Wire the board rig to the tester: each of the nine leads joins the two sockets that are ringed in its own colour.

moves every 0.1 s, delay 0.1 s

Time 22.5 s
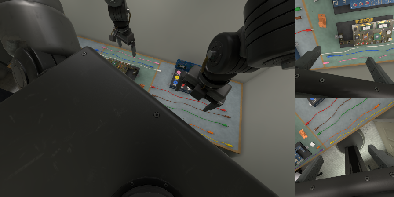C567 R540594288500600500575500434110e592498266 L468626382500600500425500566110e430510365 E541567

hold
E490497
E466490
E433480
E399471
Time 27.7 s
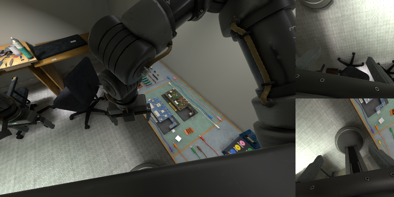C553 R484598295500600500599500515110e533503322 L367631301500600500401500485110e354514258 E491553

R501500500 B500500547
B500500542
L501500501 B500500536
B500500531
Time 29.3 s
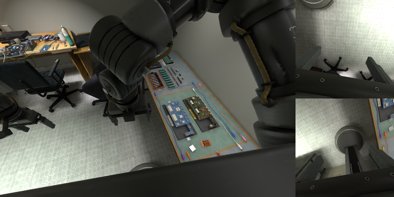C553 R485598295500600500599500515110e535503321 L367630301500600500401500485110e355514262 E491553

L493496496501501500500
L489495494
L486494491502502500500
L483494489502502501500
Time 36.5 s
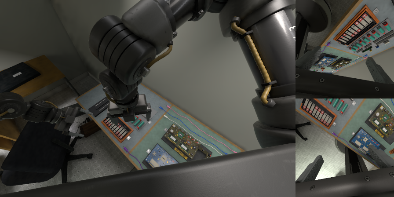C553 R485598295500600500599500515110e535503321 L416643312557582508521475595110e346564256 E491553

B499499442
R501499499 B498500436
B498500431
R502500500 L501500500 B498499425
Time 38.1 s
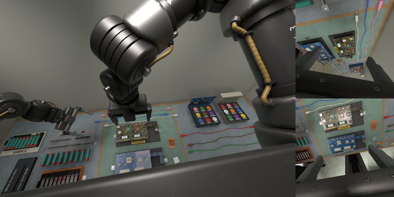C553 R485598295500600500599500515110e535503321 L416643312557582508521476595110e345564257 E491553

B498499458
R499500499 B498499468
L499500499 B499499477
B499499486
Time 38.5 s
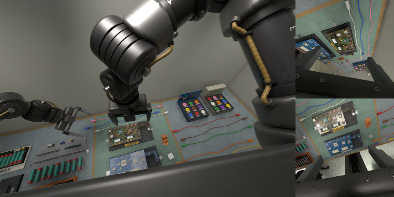C553 R485598295500600500599500515110e535503321 L416643312557582508521476595110e345564257 E491553

R499499500 L498500499
L499500499
hold
R500500499
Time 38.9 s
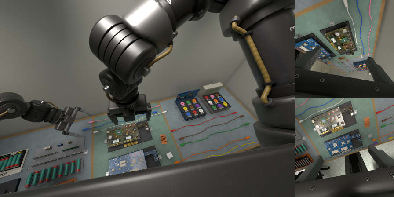C553 R485598296500600500599500515110e535503322 L416643312557582508521476595110e346564256 E491553

hold
hold
hold
hold
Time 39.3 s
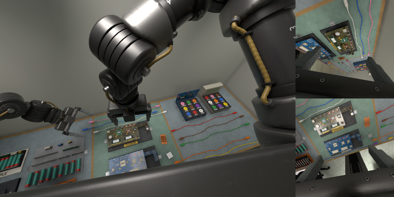C553 R485598295500600500599500515110e535502321 L416643312557582508521476595110e345564256 E491553

R511500504501519497460 B500500500
R524501508503538495460
R538502514505551493460
R546502517506553493460
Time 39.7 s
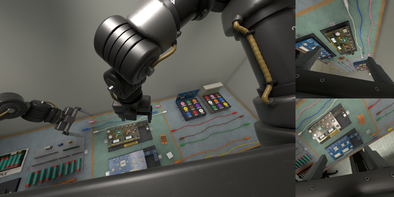C553 R492598298506600502597495475076e538502323 L416643312557582508521475595110e346564256 E491553

R554503520508554493460e530496506
R559504522509554494460e536496506
R564505524511553494473e541497506
R567505525512552495500e542490499
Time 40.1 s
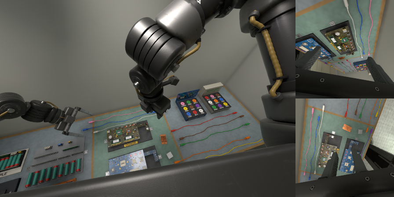C553 R514600306517598505556495417020e552501325 L416643312557582508521475595110e346564256 E491553

R569506526513551495500e543489496
R569506526514549496500e545494497
R570507525514546496500e548504501
R570508525515544496500e548505499
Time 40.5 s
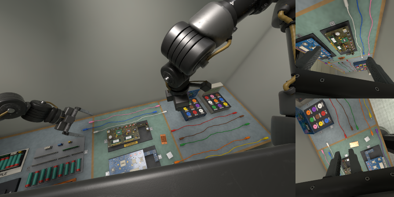C553 R541603316527596508493510401020e570500324 L416643312557582508521475595110e345564256 E491553

R570509526516543497500e544500493
R570509525517542497500e544502491
R570509524518541497500e547508492
R570510523518540497500e549515493
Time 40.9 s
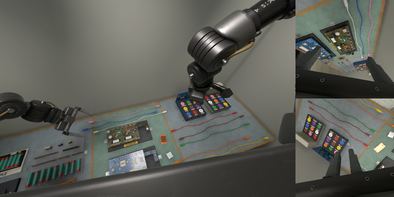C553 R568606326536593510442530424020e588501322 L416643312557582508521476595110e345564256 E491553

R570511524519539498500e550518491
R570512524520538498500e549520489
R570514524521538498500e548523487
R570515523521537498500e546525485
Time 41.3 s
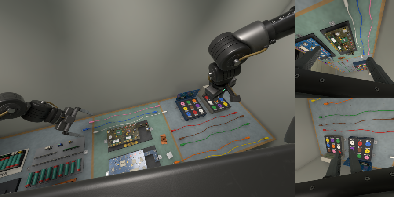C553 R594611334544589512415545472020e608509317 L416643312557582508521476595110e345564256 E491553

R570517522522537499500e547530482
R570518521523537499500e546535481
R569522521525536499500e544539480
R568524520525535499500e537540481
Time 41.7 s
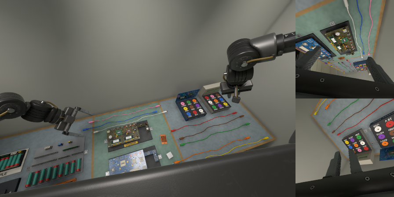C553 R621618342551585515416546529020e626522310 L416643312557582508521475595110e345564256 E491553

R566529519526535499500e532541482
R563531518526534500500
R560537517526532500500e523543484
R556542516526530500500e520550485
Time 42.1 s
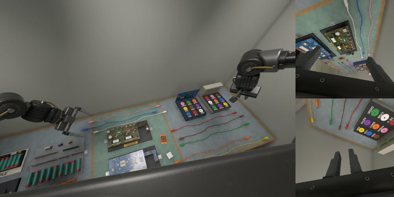C553 R645630349558580517440528575020e636537303 L416643312557582508521476595110e345564256 E491553

R550550514524528500500e514555488
R543556512522524500500e509555491
R534562509516517500500e498549500
R524564506510509500500
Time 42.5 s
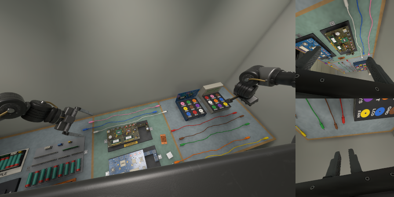C553 R662651353564575518469504595020e639557300 L416643312557582508521476595110e345564256 E491553

R512562505
R505557504
R501548503
R500538502e487530505
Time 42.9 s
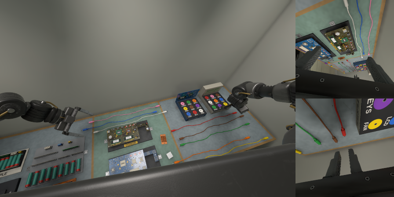C553 R667673354565574518472500596020e633571305 L416643312557582508521476595110e345564256 E491553

R499523501
hold
R499501500
hold
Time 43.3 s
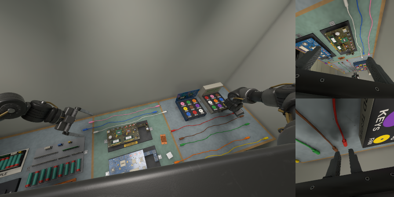C553 R666680354564574519472500596020e631576306 L416643312557582508521476595110e345564256 E491553

hold
R507513504500501500500
R514525507
R516528508
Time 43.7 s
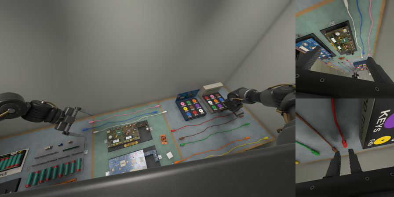C553 R669684355564574518472500596020e629580307 L416643312557582508521476595110e345564257 E491553

R514521506
R510514503
R506510501
hold
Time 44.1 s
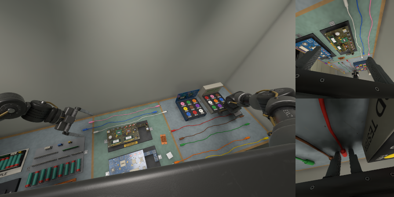C553 R673690357564574518472500596020e624587308 L416643312557582508521476595110e345564256 E491553

R501503500500500500480
hold
hold
hold
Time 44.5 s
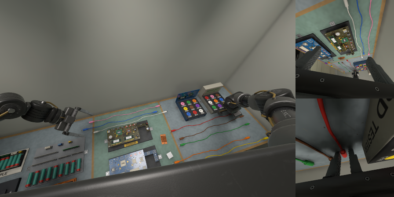C553 R673690357565574519472500596020e624587308 L416643312557582508521475595110e346564257 E491553

hold
hold
hold
hold
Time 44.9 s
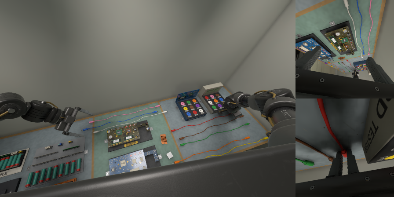C553 R673690357565574519472500596012e624588308 L416643312557582508521475595110e346564257 E491553

hold
hold
R501489500501500501500
R500473500503502502500
R495456504511507508500
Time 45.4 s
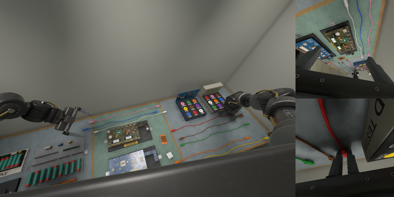C553 R673686357564574519473498596012e627583306 L416643312557582508521476595110e345564256 E491553

R485450508521512516500
R473451515531518526500
R463459522537523533500
R455470528537527539500e524480468
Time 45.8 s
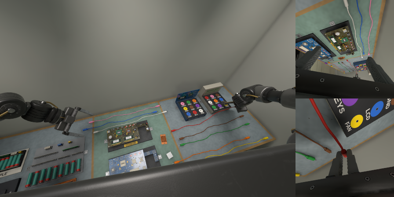C553 R664669362547581535500460592012e643568294 L416643312557582508521475595110e346564257 E491553

R450478532534528543500
R446486534529527547500
R445491534525527549500
R444497534521526552500
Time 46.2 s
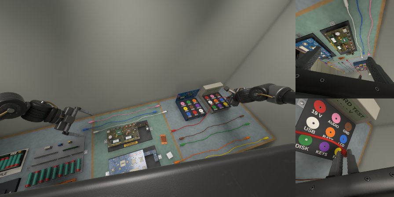C553 R645662375515581557560447560012e647566287 L416643312557582508521476595110e345564256 E491553

R447502532517524553500
R453510529512521550500
R462517524507517543500
R475523515503510527500
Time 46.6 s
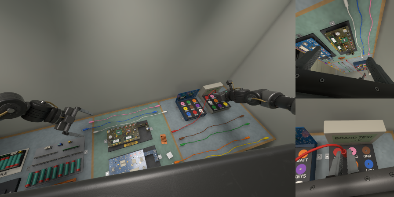C553 R627665386485570570595490530012e643575289 L416643312557582508521476595110e345564256 E491553

R488523506501504512500
R496515501
hold
hold
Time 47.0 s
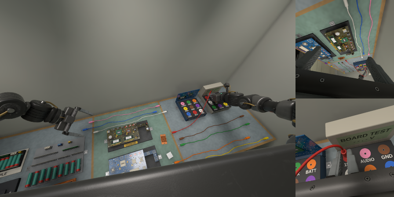C553 R624671387480567571596500527012e640581291 L416643312557582508521476595110e345564256 E491553

hold
hold
hold
hold
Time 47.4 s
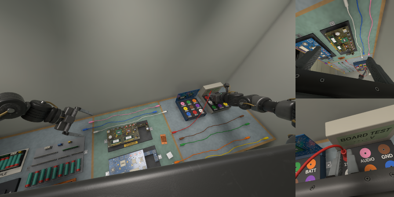C553 R624671387480567571596500527012e640581291 L416643312557582508521476595110e345564256 E491553

R501502501
R502504503e496502505
R501507503e495503506
R500508502
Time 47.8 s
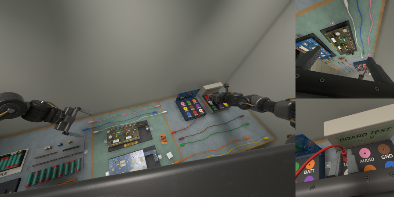C553 R624672388480567571596500527012e639582293 L416643312557582508521476595110e345564256 E491553

R500508500
R500507499
R501509499
R500512499
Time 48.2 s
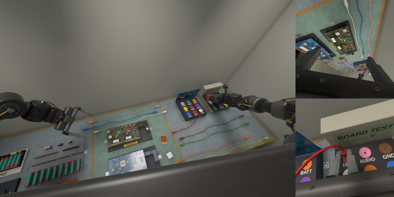C553 R624675388480567572596500527012e638584294 L416643312557582508521476595110e345564256 E491553

R500517500
R500521500
R500521500
R500519500
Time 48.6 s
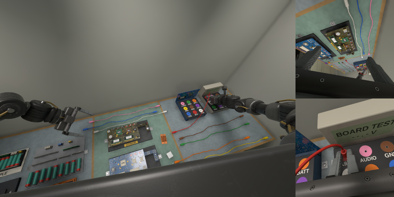C553 R625678390480565573596500527012e636588295 L416643312557582509521475595110e346564258 E491553

R500510500
R500503499
R500500500
R500499500
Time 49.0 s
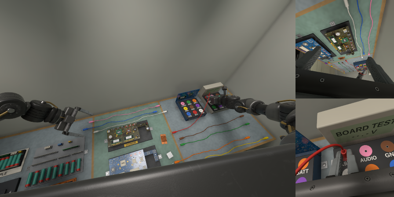C553 R624678388480566572596500527011e636586293 L416643312557582508521476595110e345564256 E491553

hold
hold
R500499500500500500500
hold
hold
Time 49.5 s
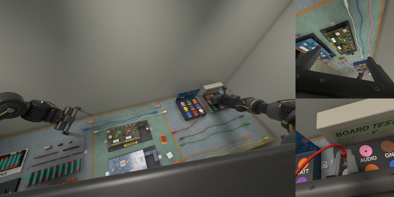C553 R624678388480567572596500527011e636586294 L416643312557582508521476595110e345564256 E491553

R500499499500500500510
R500499499500500500506
hold
hold
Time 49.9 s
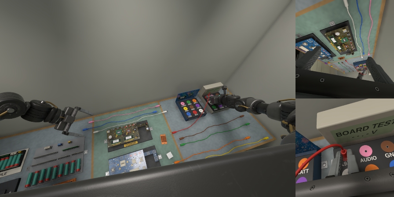C553 R624678388480567572596500527017e636586294 L416643312557582508521476595110e345564256 E491553

hold
R500500500
R500499499
R501496496
R502492492
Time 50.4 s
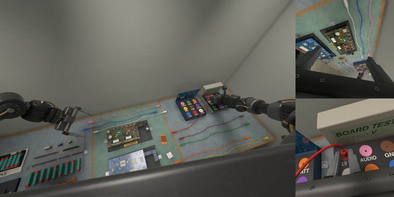C553 R624677388480567571596500527017e637585293 L416643312557582508521476595110e345564256 E491553

R503489489
R502482487500496497500
R502470484501488492500
R498465481502477484500
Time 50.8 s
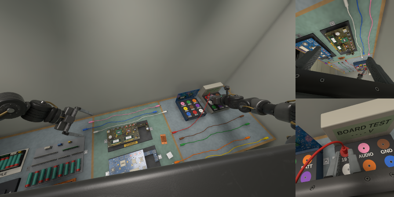C553 R625672384480567571595498530017e642578289 L416643312557582508521476595110e345564256 E491553

R492469479503465477500e515467489
R485478478505457473500e510473493
R481484478507453473500e507479495
R478490478508453474503e505486496
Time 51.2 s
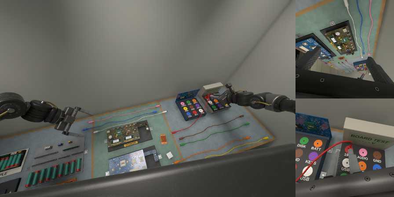C553 R622661376469572563567469568017e647568285 L416643312557582508521475595110e345564257 E491553

R476492478510452476500e503488498
R472494477512451477500e501489502
R470496476513451479500e500491503
R467497476514451481500
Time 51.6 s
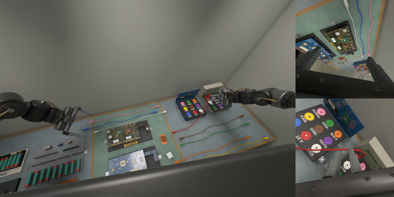C553 R612658367457576549501446584020e648563285 L416643312557582508521476595110e345564256 E491553

R465499475516450483500
R464500474518450486500
R463502473519450488500
R462502472520450490500
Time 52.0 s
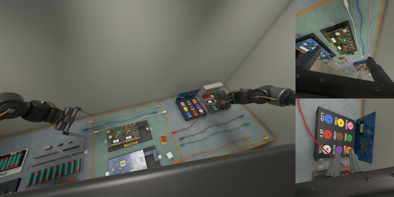C553 R599658357447578534441437551020e648562286 L416643312557582508521476595110e345564256 E491553

R460503471522450491500
R461505470523451494500e493500514
R460506470524451496500
R461508469525451498500
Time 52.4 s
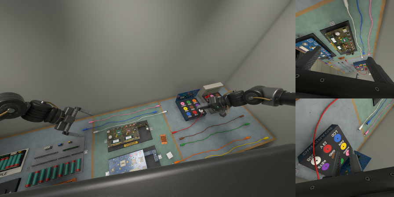C553 R583659346438576518422440485020e645562291 L416643312557582508521476595110e345564256 E491553

R461508469525451500500
R463510468526452503500
R464512468527453505500
R465516468528453507500
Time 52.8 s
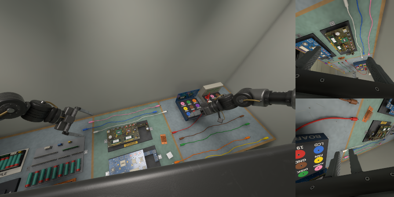C553 R569663334431573500453456423020e640565298 L416643312557582508521476595110e345564256 E491553

R466518470529454510500e481518520
R470523471527458511500e481525516
R475530475524464511500e480530513
R482533481518474508500e480529512
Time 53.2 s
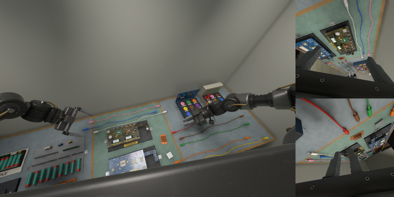C553 R556671322427566484510487401020e633574304 L416643312557582508521476595110e345564256 E491553

R490532490509487505500e482525509
R497524496
R499513499
hold
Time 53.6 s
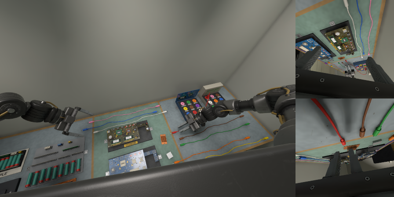C553 R552682318426564479528500404020e628582307 L416643312557582508521476595110e345564256 E491553

hold
hold
R495505499
R490512498
